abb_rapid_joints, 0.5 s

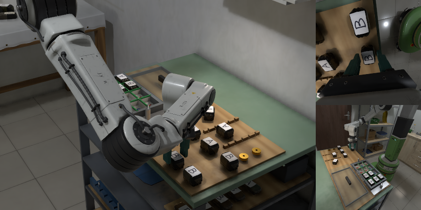R joints 85 56 -111 113 -130 87 122, 637 -73 47, 0 0 -100, -100 -7 0, 49. Torso joints 494. Base. Camera 73 -993 871, 41 75 -52, 88 -47 1
MoveAbsJ [84.6,55.6,-111.3,112.8,-129.8,86.8,122.2], vmax, fine, tool0;
g_MoveTo 49.4;
Set_torso [493.6];
Set_base [0.0,0.0,0.0];

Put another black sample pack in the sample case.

MoveAbsJ [84.6,55.6,-111.2,112.9,-129.8,86.8,122.2], vmax, fine, tool0;
g_MoveTo 34.4;
